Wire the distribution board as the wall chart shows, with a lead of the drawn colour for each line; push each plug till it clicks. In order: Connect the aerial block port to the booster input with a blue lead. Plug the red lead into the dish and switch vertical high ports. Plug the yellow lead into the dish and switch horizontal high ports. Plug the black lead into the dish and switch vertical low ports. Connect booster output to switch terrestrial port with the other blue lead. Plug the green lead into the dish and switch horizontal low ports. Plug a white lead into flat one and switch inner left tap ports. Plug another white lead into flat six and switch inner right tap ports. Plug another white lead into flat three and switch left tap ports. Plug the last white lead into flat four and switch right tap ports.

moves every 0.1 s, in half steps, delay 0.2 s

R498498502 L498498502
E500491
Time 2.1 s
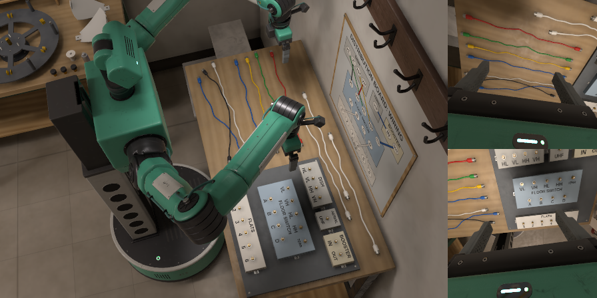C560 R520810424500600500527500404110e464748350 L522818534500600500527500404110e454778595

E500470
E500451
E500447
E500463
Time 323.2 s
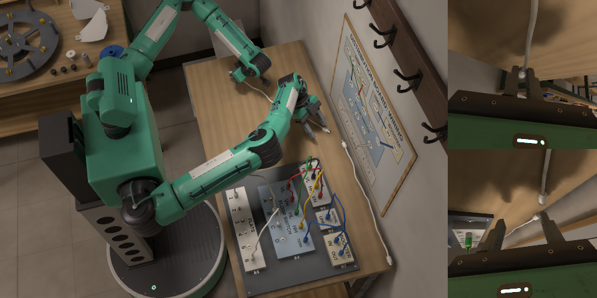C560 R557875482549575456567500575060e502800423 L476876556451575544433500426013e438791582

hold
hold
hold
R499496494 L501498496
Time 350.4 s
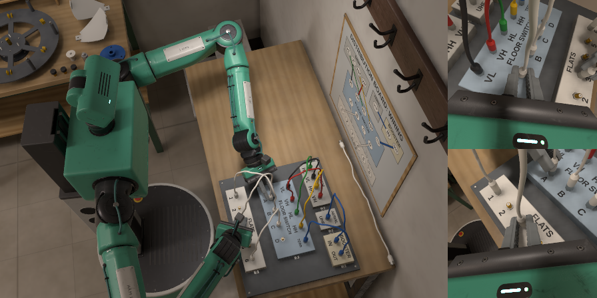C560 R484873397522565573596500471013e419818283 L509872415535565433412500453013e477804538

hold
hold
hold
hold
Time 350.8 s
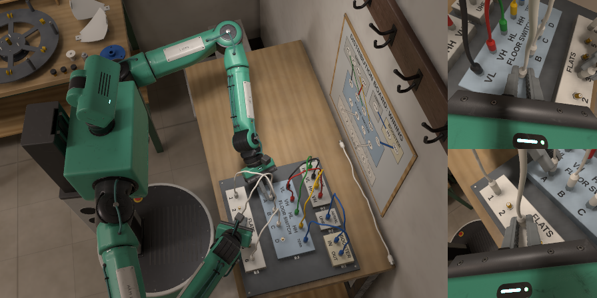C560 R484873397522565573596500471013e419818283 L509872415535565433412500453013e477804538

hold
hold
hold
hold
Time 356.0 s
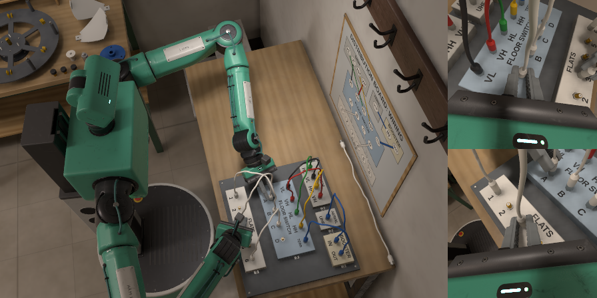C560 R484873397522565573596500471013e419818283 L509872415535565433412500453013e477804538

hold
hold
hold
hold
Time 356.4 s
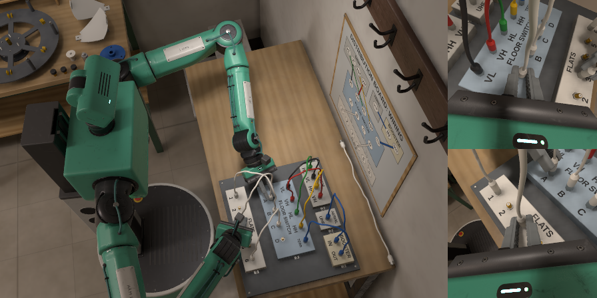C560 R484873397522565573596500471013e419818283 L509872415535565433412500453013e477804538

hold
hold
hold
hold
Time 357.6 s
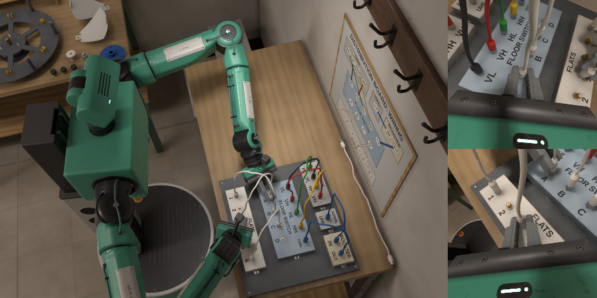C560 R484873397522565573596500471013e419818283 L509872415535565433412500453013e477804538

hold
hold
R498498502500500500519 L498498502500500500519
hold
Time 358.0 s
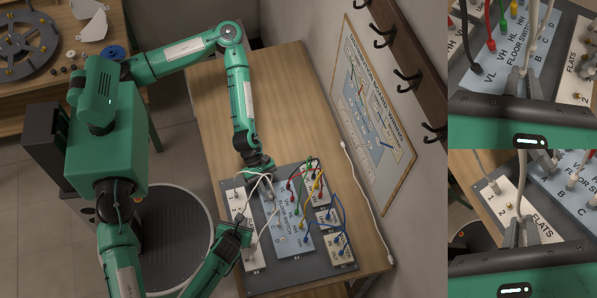C560 R484873397522565573596500471013e419818283 L509872415535565433412500453013e477804538

hold
hold
hold
R494490494498500500500 L494492508
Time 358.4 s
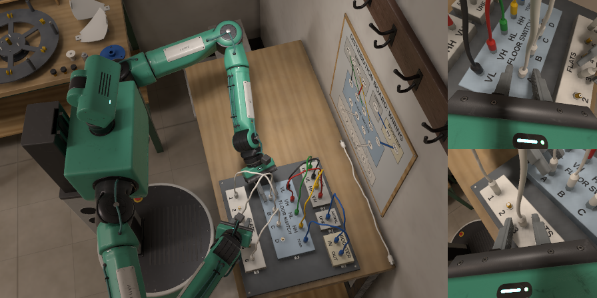C560 R484873397522565573596500471032e419818283 L509872415535565433412500453032e477804538

R490478482 L488480518
R486460466 L484466528
R483446452 L480458536
R483432450 L477450540
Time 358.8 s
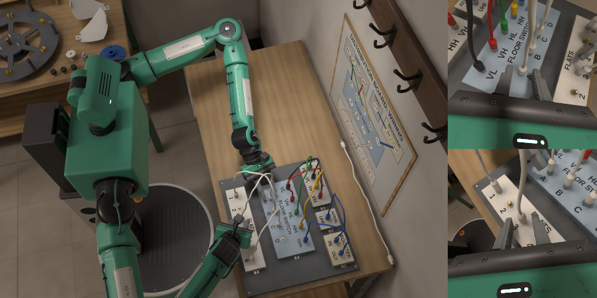C560 R483870394522566572596500471032e416816282 L508870418535566433412500453032e476802540

R485424456498498500500 L479444542502500500500
R492416472494496498500 L487438540504500500500e472420522
R502406488492496498500 L496432534506500500500e470406510
R508400500492496498500 L504426526508502502500e468404496
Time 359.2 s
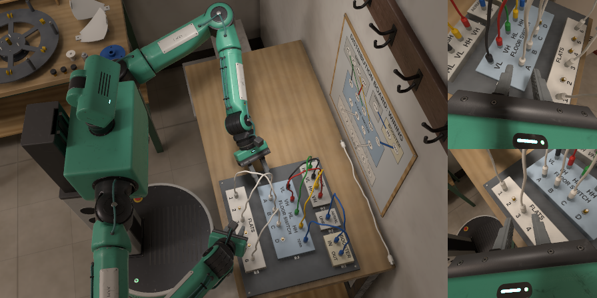C560 R480855383522567571596499471032e402810280 L504858426535566434412501453032e471793548

R508398504492494498500 L512426520512502502500e466404492
R510404506488492496500 L518424516514502500500
R512414506486492496500 L522424516516502500500
R516436508484490494500 L526430518520502500500
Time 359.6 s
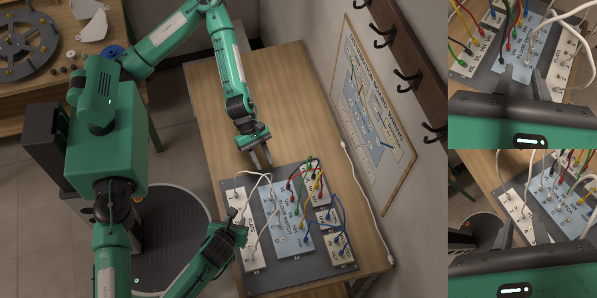C560 R482833383520571567597495475032e404809280 L506842431535571438411504454032e463772549

R522462510478486492500 L532438522522504500500
R526480510474484492500 L536450522524504500500
R526488512474484492500e574486525 L540462525526504500500e504492486
R526492510472484492500e570482527 L540474527526504500500e506484468
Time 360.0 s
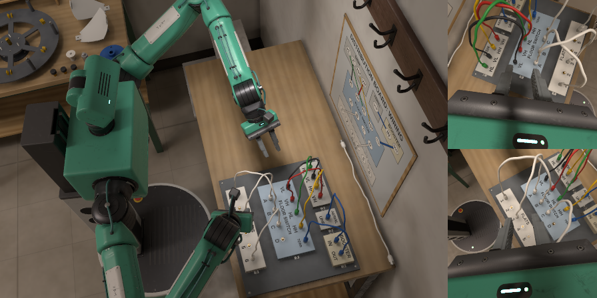C560 R486821384519579558598487486032e419809283 L513827435533580449410510458032e459763547

R526490508472484492500 L542482527528504500500
R526490510472484490500 L542484527528504498500
R526492510472484490500 L542486527528504498500
R526492510472484492500 L544488529528504498500
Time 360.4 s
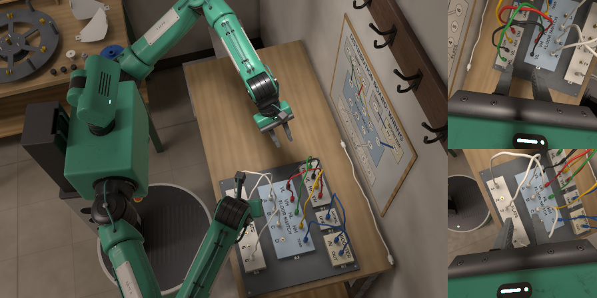C560 R492819386518589542598480502032e435805289 L522822441531589466409518464032e460759541

R526490508472484492500 L544486529528504498500e511490452
R528490508472482492500 L542486529528504500500e511488450
R526488510472482490500 L540486527528502500500
R528488510472484490500 L542488527528504498500
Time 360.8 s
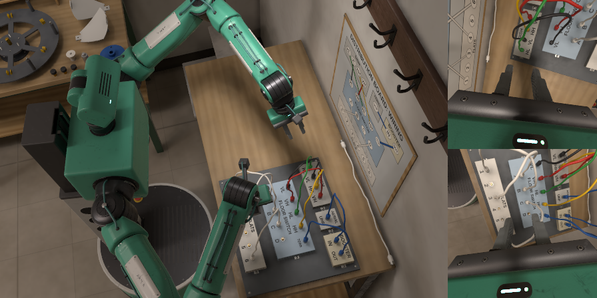C560 R499818388520595525595475519032e447801296 L532819447530594485407525472032e463757532

R528490508470484492500 L544490529530504498500
R528488508470484492500 L542492529528502498500
R528488510472484490500e532468536 L542494527528504498500
R526488510474484490500e522458532 L538494526526504498500
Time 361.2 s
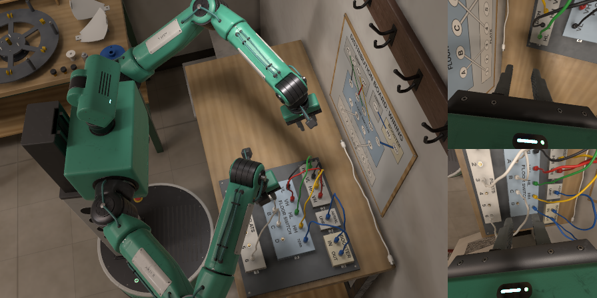C560 R506816389524597506589475537032e458796305 L542817452530595505407530481032e465756522

R522488508476486492500e514456526 L534496522524504500500
R516490506484490494500e508466520 L524496516516502500500
L508498508
L498498504502500498500
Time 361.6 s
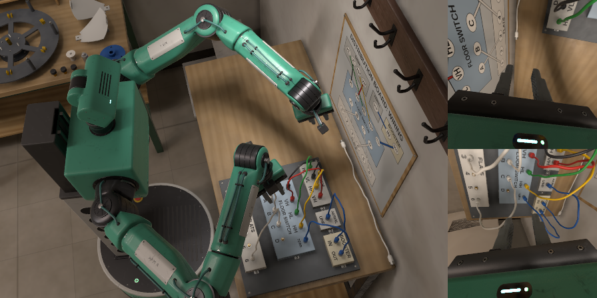C560 R512813391531595491583478551032e462788312 L551817457530593522406533490032e468758512

R496498502500500500500
hold
hold
hold
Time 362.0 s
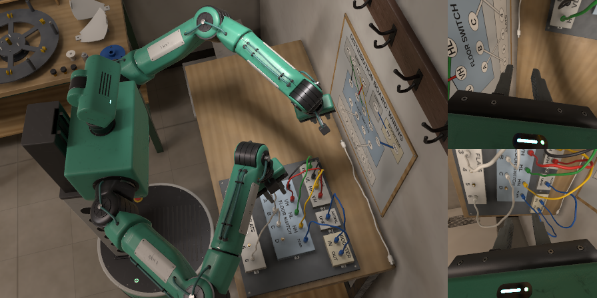C560 R512813391531594490582478553032e463786312 L552817458531592524406534490032e468758510

R496500504
hold
hold
hold
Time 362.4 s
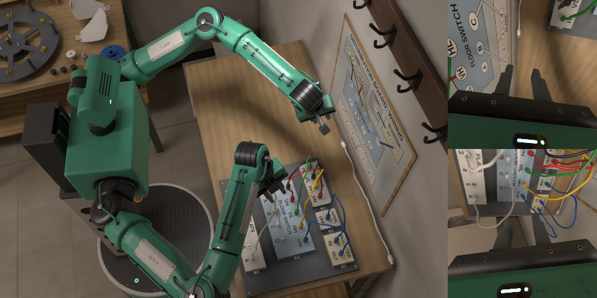C560 R512814391531595490582478553032e463786312 L552817458531592524406534490032e468758510

hold
B502500502
B510498511
B520496522
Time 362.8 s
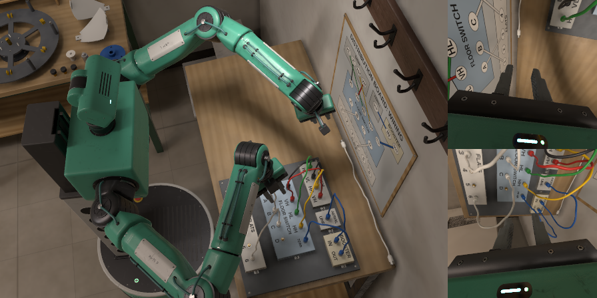C560 R512814391531595490582478553032e463786312 L552817458531592524406534490032e468758510

B527495529
B525496526
B514498515
hold
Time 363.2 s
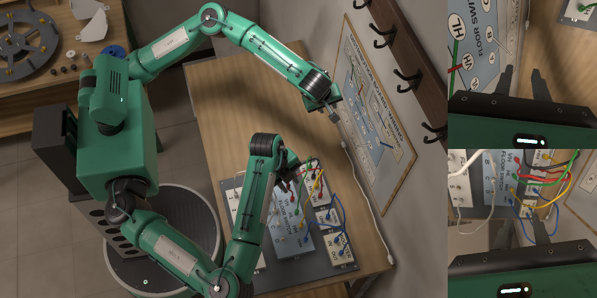C560 R525814400532595492578478558032e478786318 L560817470529592526407534484032e472759515

hold
hold
hold
hold
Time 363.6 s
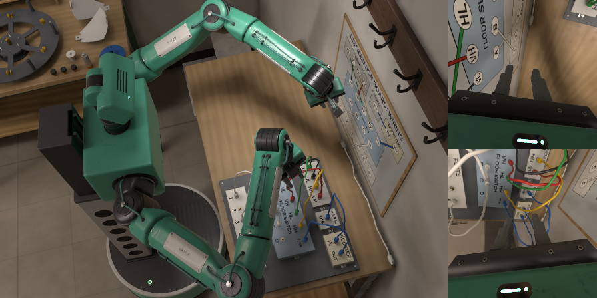C560 R525813402532594493577478559032e484786320 L559815472529592526408534482032e473758518

hold
hold
hold
hold
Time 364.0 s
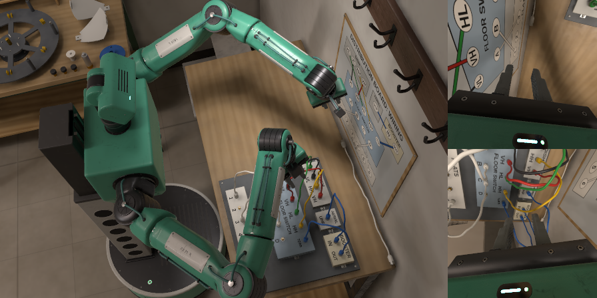C560 R527814403532595493578479559032e484786320 L561817472528592526407533482032e473758517

hold
hold
hold
hold
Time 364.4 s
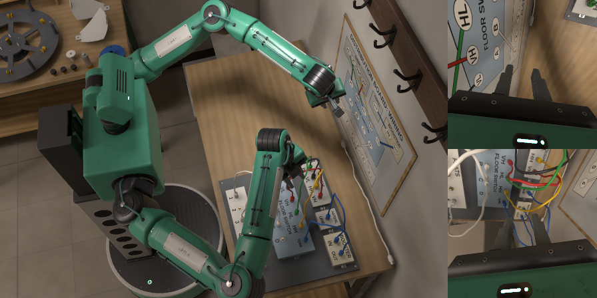C560 R527814402532595493578478559032e484786320 L561817472529592526408534482032e473758517

R496494498494498497500 L504508500510504501500
R498492496488494495500e499480508 L516520500520506500500
R501492494484494494500e493466505 L524528496524508500500
R499490492484494494500e491460509 L524528496526508501500
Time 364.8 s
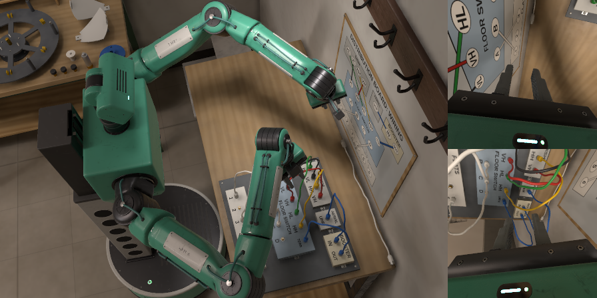C560 R527813402533594490577479561032e484786320 L562818472529591530407534486032e474759516

R497490494482492494500e491460509 L524528498528508501500
R497488494483492492500e491460511 L524526498530510501500e522546444
R499488494483492492500e489462511 L524528496528510501500e525558452
R499490494482492494500e493470511 L524532496526510501500e524564456
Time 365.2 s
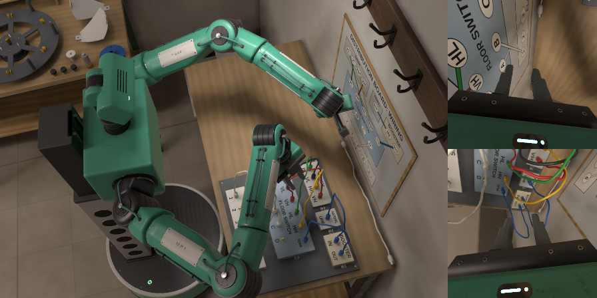C560 R527811400539590480572484568032e481775322 L569826471530582549406534501032e479767501

R499490494482492494500e493472511 L520542498522508500500e523566468
R499488492482492494500e491468511 L512556499518506500500e524570480
R499488492481492492500e493470513 L506572501
R499490494483492492500e493472513 L500586502504502498500e518568498
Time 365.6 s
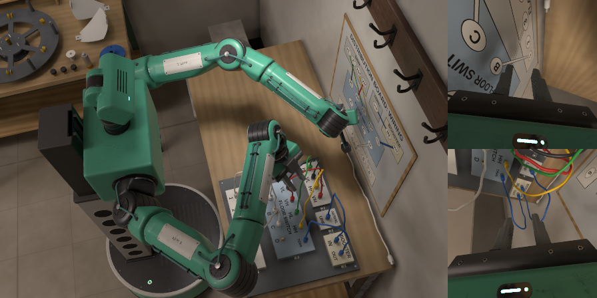C560 R528810398544585471567490573032e480769324 L574834470533574559406532511032e482777495

R498494496484494494500e493476511 L498592502e518574504
R498500496486496497500 L498594502e512568497
R498504496490496497500e499492508 L498590502e509562493
R498508498492496497500 L496582500e509572495
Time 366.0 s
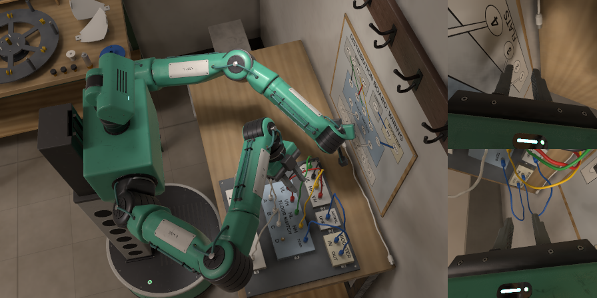C560 R528809396549579463563497578032e477762326 L574854470534571562406532514032e486791495

R496512500494498497500 L496564500
R498514502496498498500 L496546504
L496524502
R496500500 L498506502
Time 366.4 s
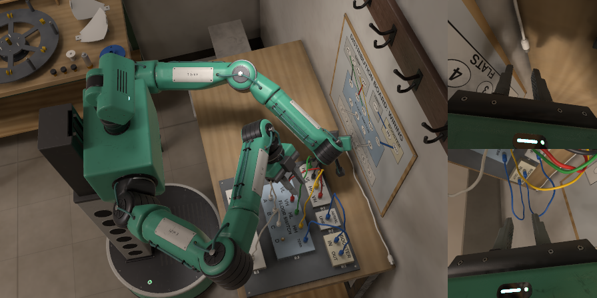C560 R528811395552576460561500579032e477761327 L574871470534571562406532514032e488804495

hold
hold
hold
hold
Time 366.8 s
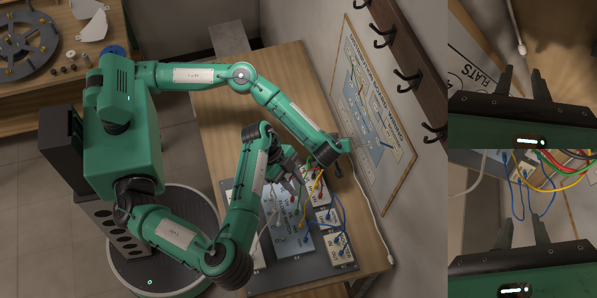C560 R528812395552575460561500580032e478762327 L574873470534571562406532514032e488806495

hold
hold
hold
hold
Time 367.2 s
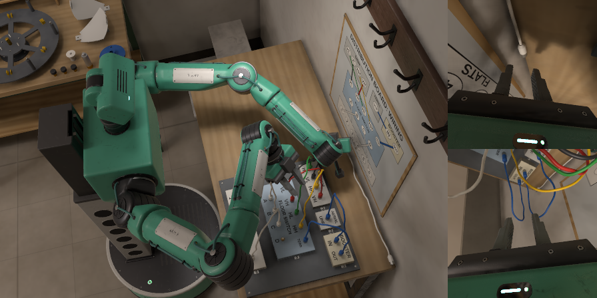C560 R528812395552575460561500580032e478762327 L574873470534571562406532514032e488806495

hold
hold
hold
hold
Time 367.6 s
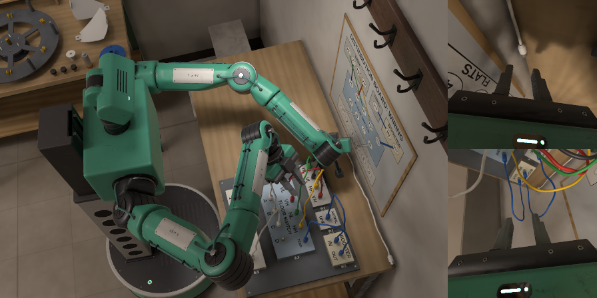C560 R528812395552575460561500580032e478762327 L574873470534571562406532514032e488806495

hold
hold
hold
hold
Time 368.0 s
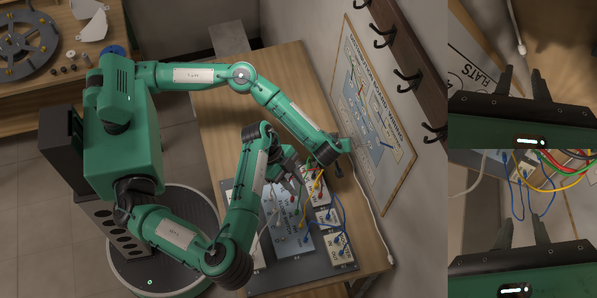C560 R528812395552575460561500580032e478762327 L574873470534571562406532514032e488806495

hold
hold
hold
hold
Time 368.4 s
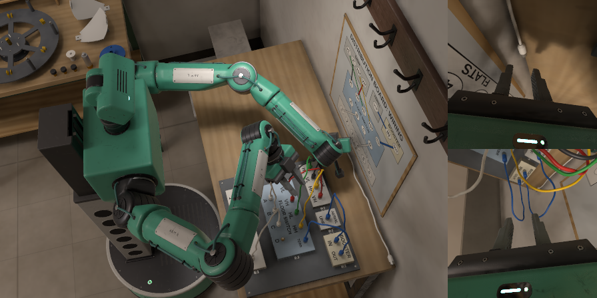C560 R528812395552575460561500580032e478762327 L574873470534571562406532514032e488806495

hold
hold
hold
hold
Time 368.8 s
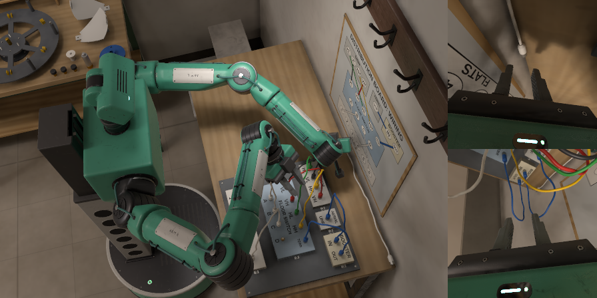C560 R528812395552575460561500580032e478762327 L574873470534571562406532514032e488806495

hold
hold
hold
hold
